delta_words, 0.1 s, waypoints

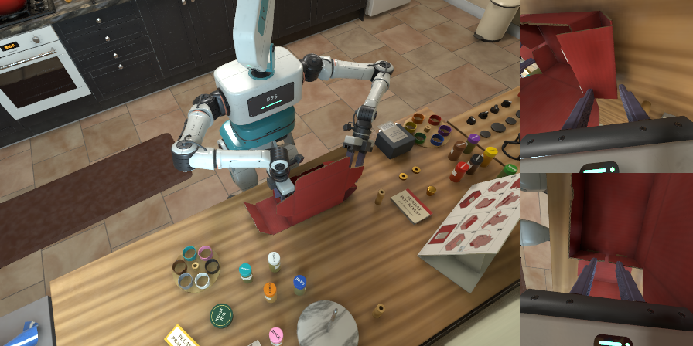R 3 1080 685, 0 100 2, 44 2 -90, 42. L 279 1081 771, -24 72 -64, 74 57 35, 55. Base. Camera 1166, -6 80 60, 100 7 0

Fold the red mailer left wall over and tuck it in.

R left 2 down 10 near 1 tipleft 1 open 1 L left 34 up 1 near 17 tipaway 0 open 1 B500500500
